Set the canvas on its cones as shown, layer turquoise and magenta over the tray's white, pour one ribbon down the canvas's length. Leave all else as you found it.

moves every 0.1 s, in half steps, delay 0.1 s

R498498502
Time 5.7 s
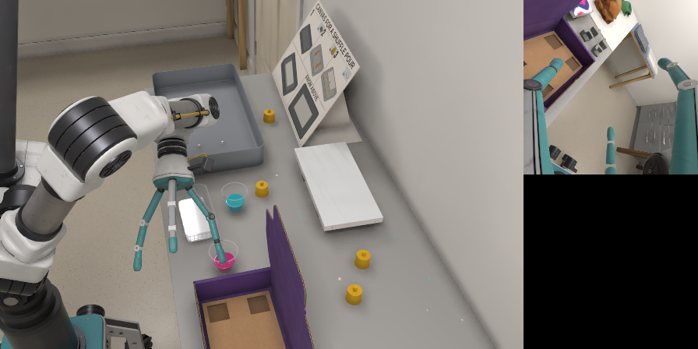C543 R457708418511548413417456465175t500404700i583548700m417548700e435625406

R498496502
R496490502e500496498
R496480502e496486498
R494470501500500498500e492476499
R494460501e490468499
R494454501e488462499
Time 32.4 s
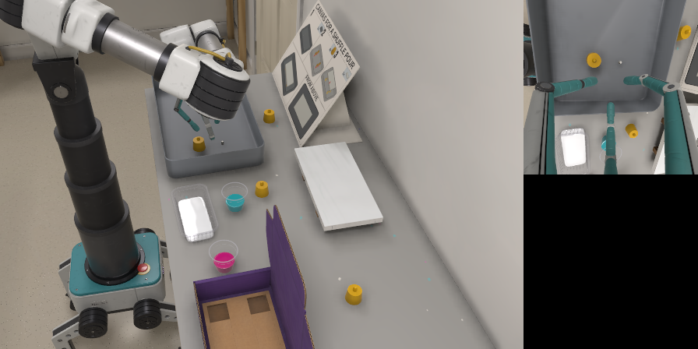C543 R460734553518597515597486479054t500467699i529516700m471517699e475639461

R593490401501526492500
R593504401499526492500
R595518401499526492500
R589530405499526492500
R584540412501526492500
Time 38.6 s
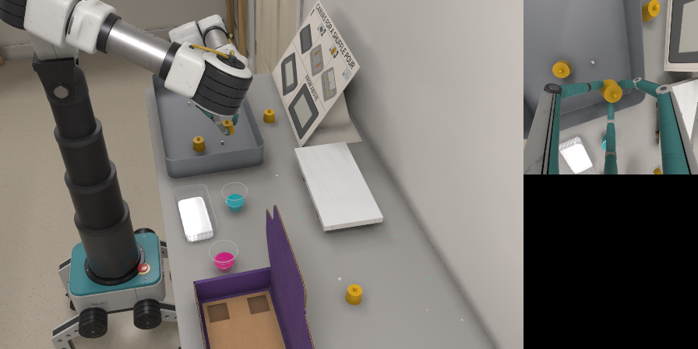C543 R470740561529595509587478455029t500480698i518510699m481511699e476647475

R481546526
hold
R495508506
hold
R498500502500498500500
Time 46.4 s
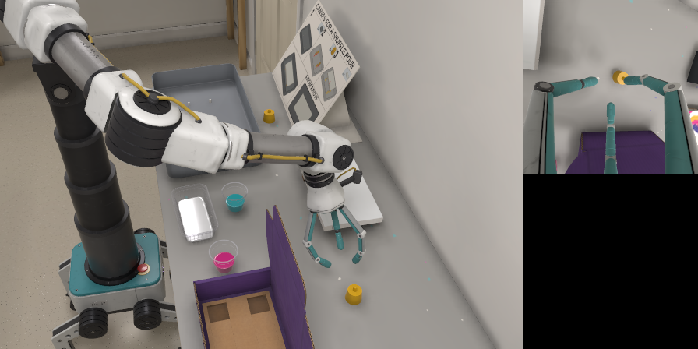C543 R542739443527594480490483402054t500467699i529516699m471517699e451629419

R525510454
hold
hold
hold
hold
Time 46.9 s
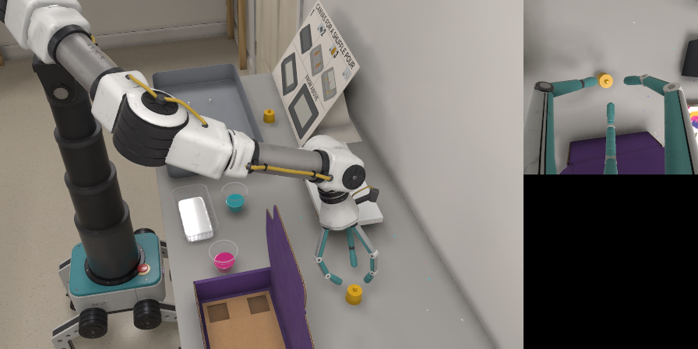C543 R546741435526594478481483403054t500467699i529516699m471517699e453630422

hold
hold
hold
R498494504
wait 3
R500520502
R502544500
R504568500
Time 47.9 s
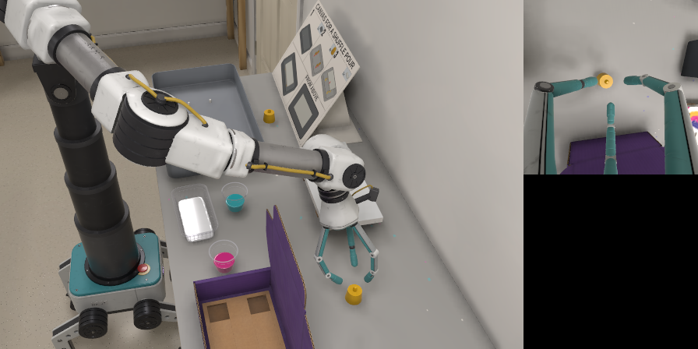C543 R546742435526594478481483403054t500467699i529516699m471517699e454632423

R506578499
R506574499500500498500
R504562496
R502540498
hold
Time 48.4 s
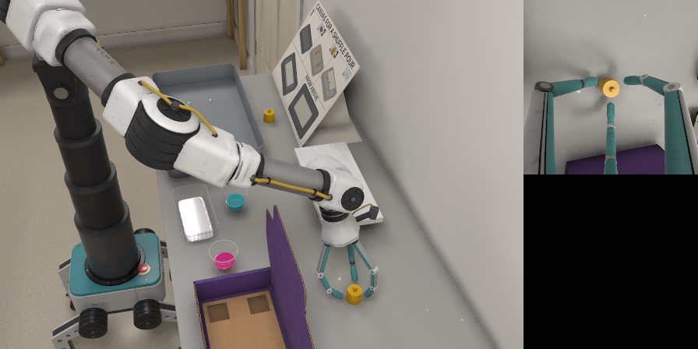C543 R548755434526594478481483403054t500467699i529516699m471517699e456638428

hold
hold
hold
Rt500501500i498499500m502499500
Rt500504500i496498500m504498500
Ri496498500
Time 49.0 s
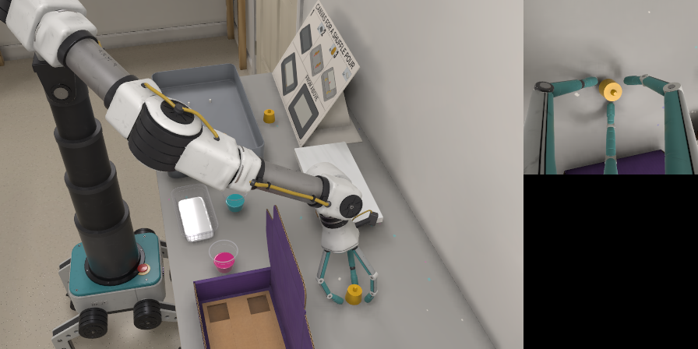C543 R548758434526594478481483403052t500467699i528516699m472516699e456640429

Rt500504500i496498500m504498500
R498496502t500503500i496498500m503498500
Rt500503500i496498500m503498500
Rt500503500i496498500m503498500
Rt500503500i496498500m503498500
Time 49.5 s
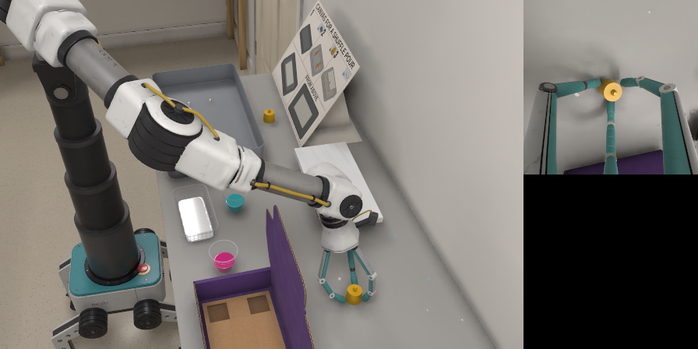C543 R548758434526594479481483403040t500473699i522513699m477513699e456640429

Rt500503501i496498501m503498501
Rt500503501i496498501m503498501
Rt500499500i499500500m499500500
Rt500504499i494496498m506497498
Rt500509497i488493495m512493495
Rt500511497i486492495m514492496
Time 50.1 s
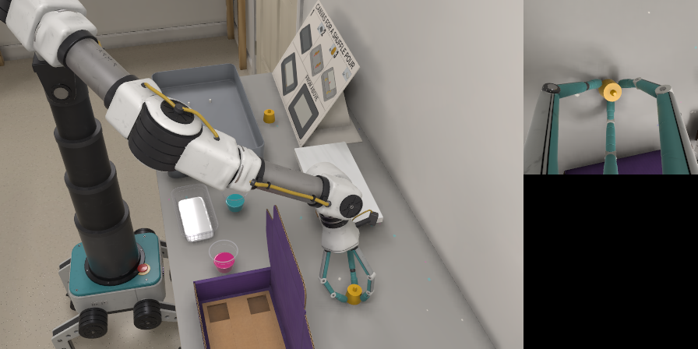C543 R548758434526594479481483403032t500476699i518510700m480511699e456640429

Rt500507498i489494496m510494497
Rm510494497
hold
Ri489495497
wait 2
R496472504
R491444509
R479414528500492500500
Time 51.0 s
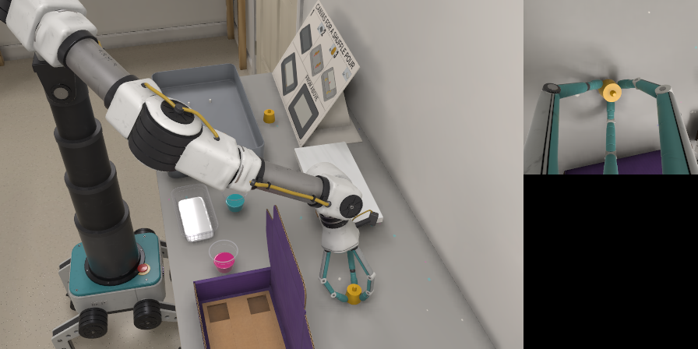C543 R548757434526594479481483403031t500477699i517510699m481511699e456638428

R464400551500484500500
R447406579500472500500
R435416602500464500500t500507498i489495496m511493496
R425428617500458502500t500508498i488494496m512493496
R421434622500456502500t500509497i486493495m514492495
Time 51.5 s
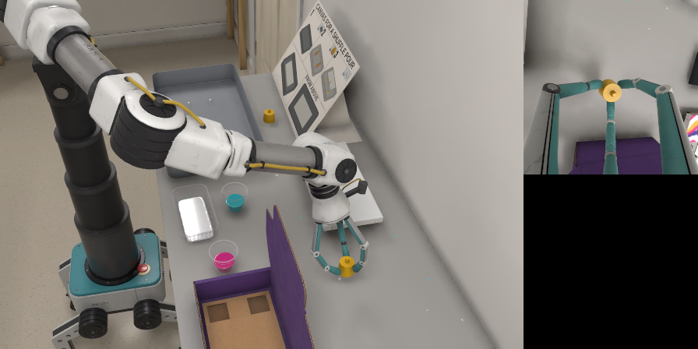C543 R541740446530594483495483402031t500477699i517510699m481511699e450629419

R420440626500454502500t500511497i485493495m515491495e482472478
R420444626500454500500e488478485
R418450628500454502500e495480491
R418454630500456502500t500510497
R418458630500458502500
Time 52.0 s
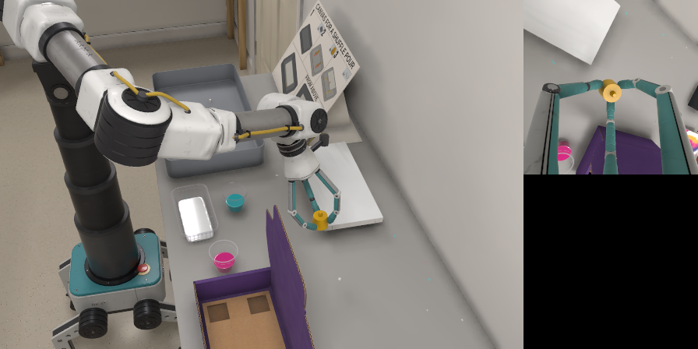C543 R527730470534594492525483405030t500478698i517510699m481511699e448625416

R418464632500458500500
R418470632500458500500
R417476634502460500500
R417482636500460502500
R417488636500462502500e544512543
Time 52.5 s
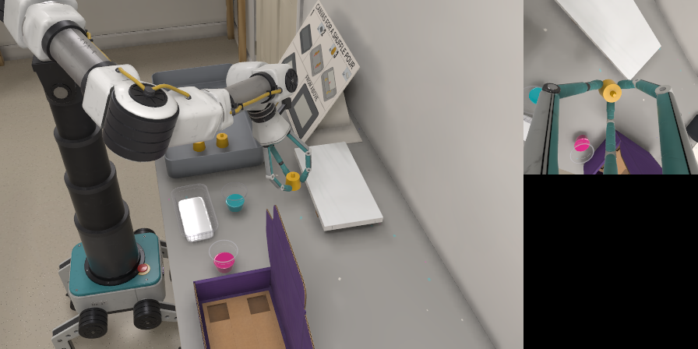C543 R513724493535594500547483414030t500478698i517510699m481511699e451625419

R415492636500462502500
R417494636500462500500
R415496634500462500500
R417496636502462500500
R417498634500464500500
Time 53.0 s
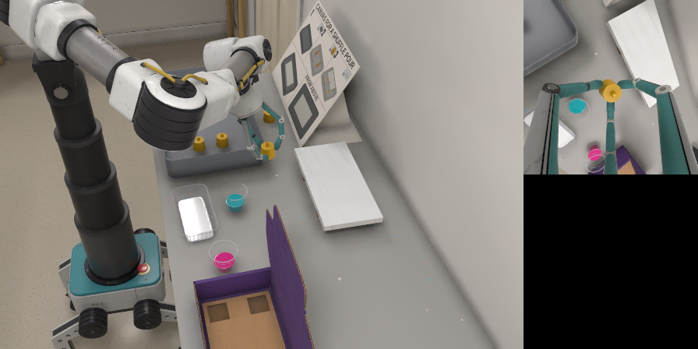C543 R497723522533594509569483430030t500478698i517510699m481511699e463630433

R417498636500464502500e553526592
R417498636500464500500m516491495e552526600
R417498636500462500500e547526606
R417502634500462500500e543526609
R417506634502462500500
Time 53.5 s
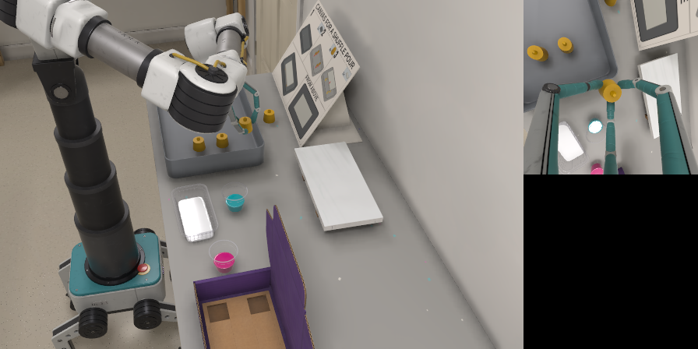C543 R482723549529594517584483449030t500478698i517510699m481511699e473636453

R417510634502462500500
R417516634502460500500
R419522634500460500500
R420528632500458500500
R422534632500458500500
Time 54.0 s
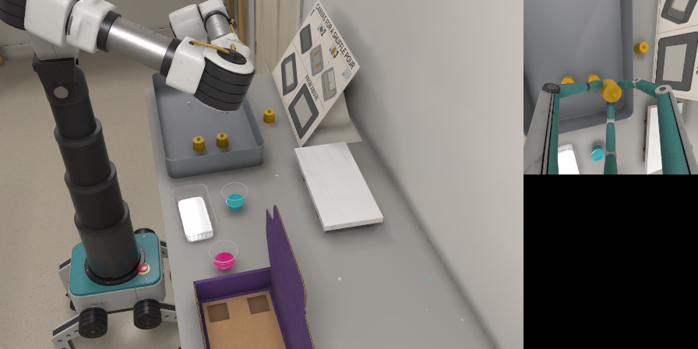C543 R466726574524594524595483472030t500478698i517510699m481511699e478642477

R422540631500456500500
R422546629502456500500
R422552627502456500500
R424558625502456500500
R427560623502456500500
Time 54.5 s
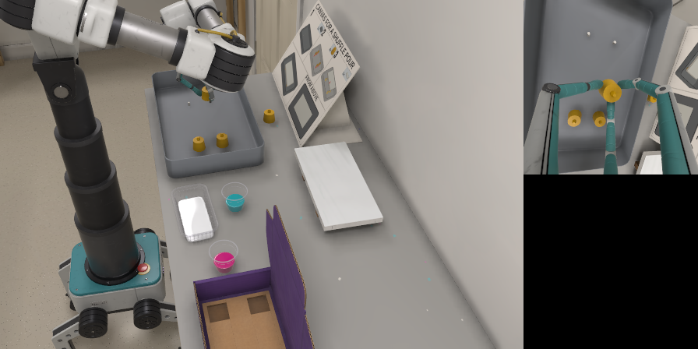C543 R452735599516594530599484500030t500478698i517510699m481511699e476649501

R429562621500456500500
R433558616502458500500
R441550598502464500500
R454538578502472498500
R471524549502482498500
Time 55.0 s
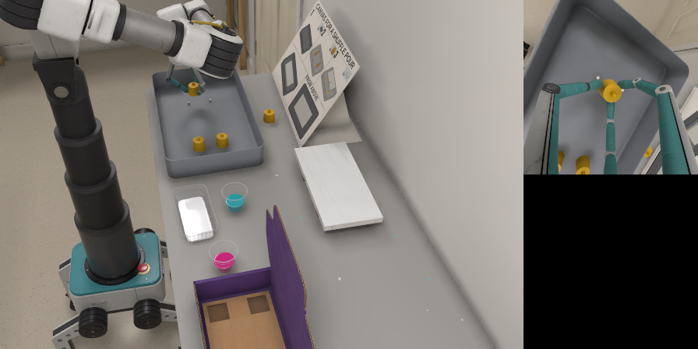C543 R439746621507594533595484526030t500478698i517510699m481511699e468654520

hold
hold
hold
R496498502
hold
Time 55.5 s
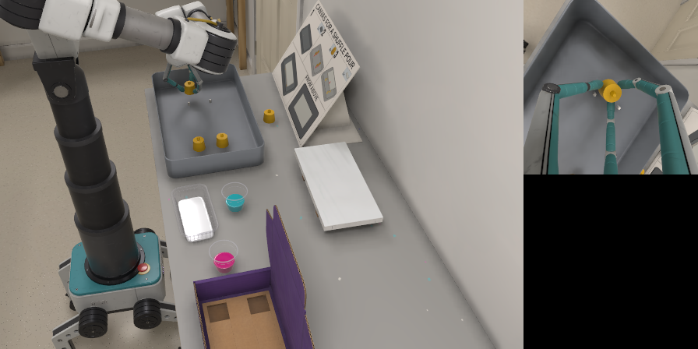C543 R436748626505594534593483532030t500478698i517510699m481511699e467655523

hold
hold
R498500500t500509498i485494495m517491494
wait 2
R496512481496500498500
R496522465492500497500
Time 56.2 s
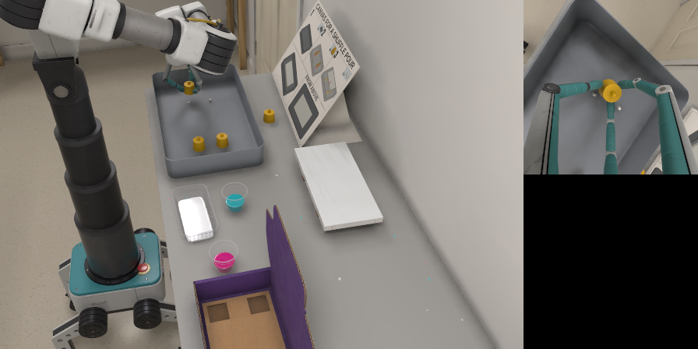C543 R436748626505594534593483532030t500478698i517510699m481511699e467655523

R494526457
R496524461492500497500
R497516474
hold
hold
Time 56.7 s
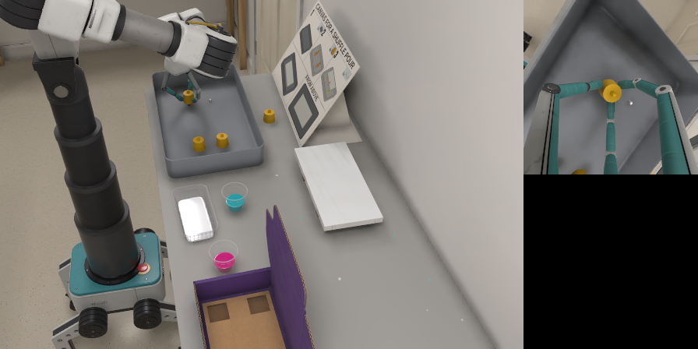C543 R436753619507595530593483532030t500478698i517510699m481511699e467656521

hold
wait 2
R496502504
R495506506500500498500
R495510506
R498512504
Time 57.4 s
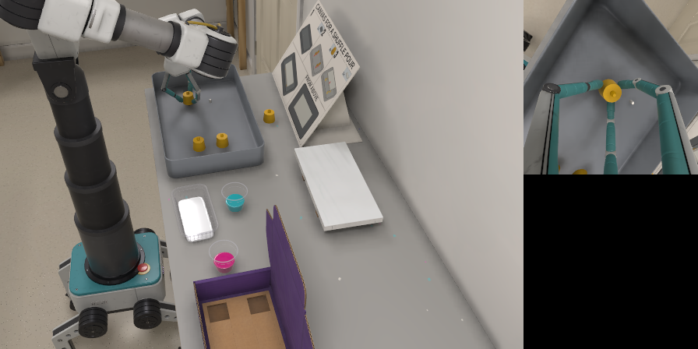C543 R436754619507595530593483532030t500478698i517510699m481511699e467656521

R498514502
R498514500
R498516500
R500516500
R500514502
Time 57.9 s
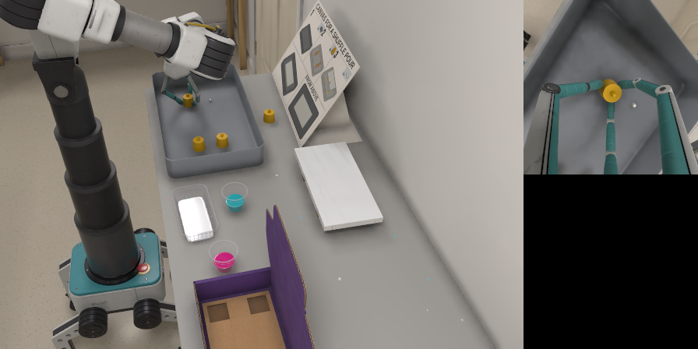C543 R435756619508595530593482532030t500478698i517510699m481511699e466657521

hold
R498498502
hold
hold
hold
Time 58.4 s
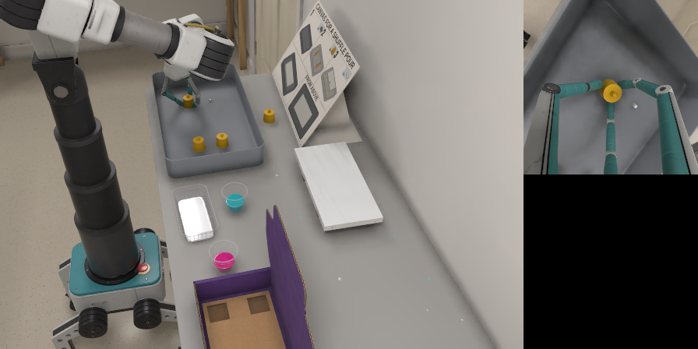C543 R435757619508595530593482532030t500478698i517511699m481511699e466658522

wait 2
Rt500506498i490496497m511494496
Rt500501500i498499500m503498500
Rt500499500i501500500m499500500
Rt500499500i501501500m499501500
Rt500498500i501501500m499501500
Rt500498500i502501500m498501500
Rt500493500i508504500m494503500
Rt500492501i509505500m493504500
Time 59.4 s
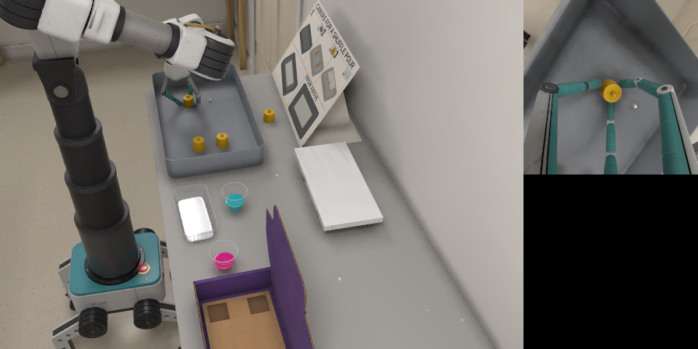C543 R435757619508595530593482532040t500473699i521513699m477513699e466658522

hold
hold
R498492500t500498500i501500500
R498472500t500498500i501500500m499500500
R500444498t500498500
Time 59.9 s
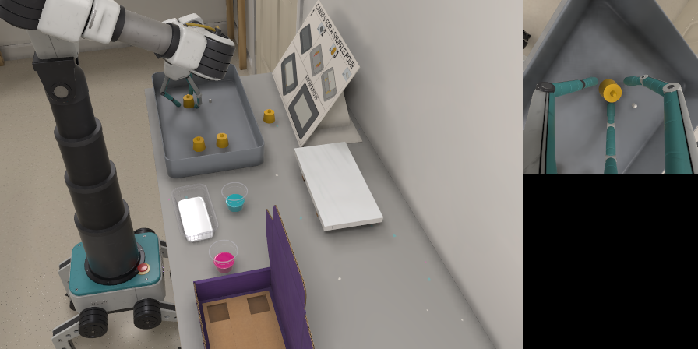C543 R435756619508595530593482532053t500467699i528516700m472517699e466657521

R507416495498504500500
R517402490498512502500t500500501
R537408488498524504500t500501500
R556424484495534508500t500501500
R574442482495542510500
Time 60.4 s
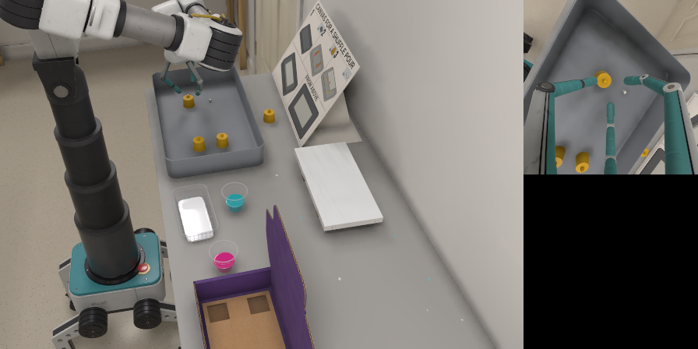C543 R440740617509596528596484524054t500467700i529517700m471516699e472649519

R587452479493546509500
R595460478493550509500
R599466478493550509500
R603474477493552509500
R607480475495550510500
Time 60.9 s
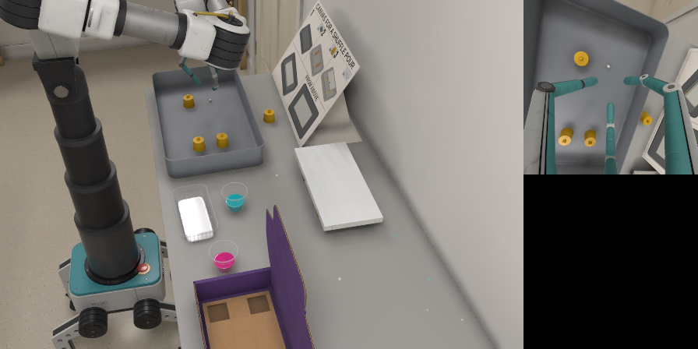C543 R456733612510597522599491496054t500467700i529517700m471516699e475646514

R609486473495550510500
R613490474493550509500
R613496474493552509500
R613500474493552509500
R609508473493552507500
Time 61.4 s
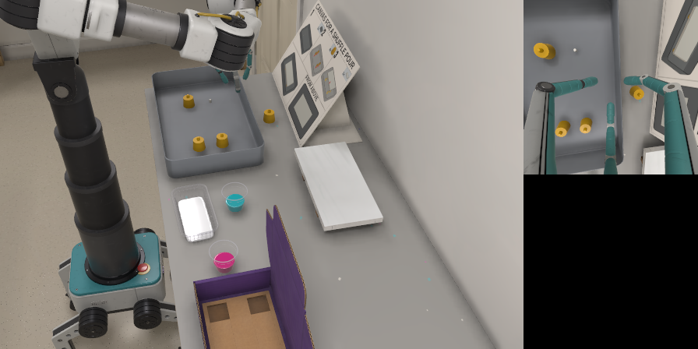C543 R480732606509599513592497460054t500467700i529517700m471516699e477643509

R605516475495550508500
R595526478495548508500
R581536480495544508500
R558546486495538506500
R537546492496528504500
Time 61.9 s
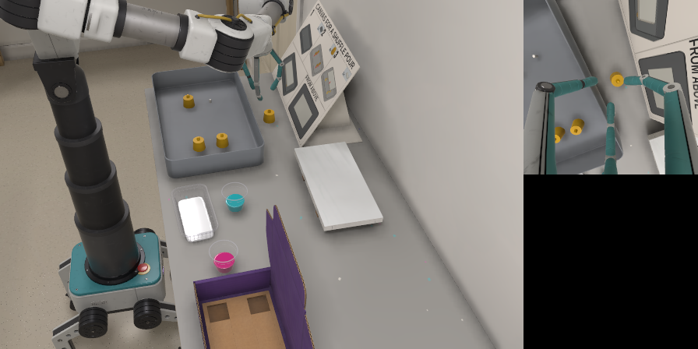C543 R497736601507599508577500436054t500467700i529517700m471516699e476644510

R518532498498518502500
hold
hold
R498500500
hold
